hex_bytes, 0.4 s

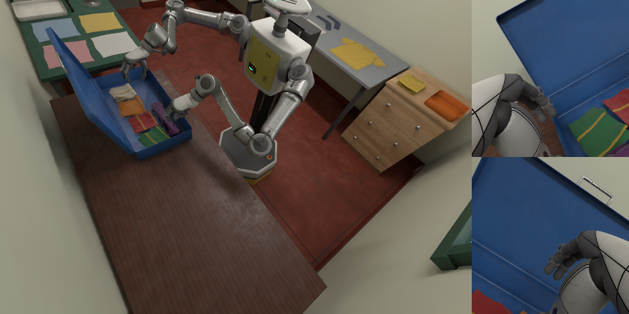R -398 741 886, -16 96 -22, -78 -26 -57, 55, tips 13 15 134, 25 86 135, 7 86 135, -11 43 72. L -176 782 703, -24 97 5, 82 18 54, 55, tips 13 -15 134, 26 -86 135, 7 -87 135, -11 -43 72. Base. Camera 1776, 12 84 53, 99 -14 0

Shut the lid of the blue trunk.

7EB9EB6206A67BB7E693080884A7FA8007DD8008007DC8008008047F35BE81C6F09518B38CD7638008008008007F3800800800800800800800800800800
